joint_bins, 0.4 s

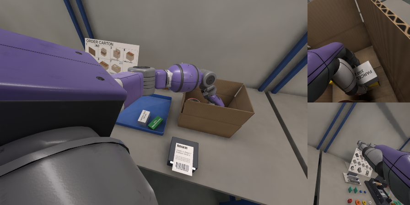R joints 37 100 -39 120 32 -16 65, 467 -369 331, 49 8 -87, 85 15 50, 30, tips 55 104 74, 26 144 97, 4 153 102, -18 147 95. L joints 67 35 -66 63 85 -57 -27, 536 168 75, -20 0 -98, -67 73 14, 40, tips 14 -17 124, 21 -73 126, 4 -73 125, -12 -72 121. Torso joints 527. Base. Head 51 48. Camera 69 61 601, 42 52 -75, 77 -63 0

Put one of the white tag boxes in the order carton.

128 128 128 128 128 128 128 78 128 128 128 128 128 128 128 128 128 128 128 128 128 128 128 128 128 128 128 111 128 140 130 128 121 129 128 125 129 128 125 128 128 128 128 128 128 128
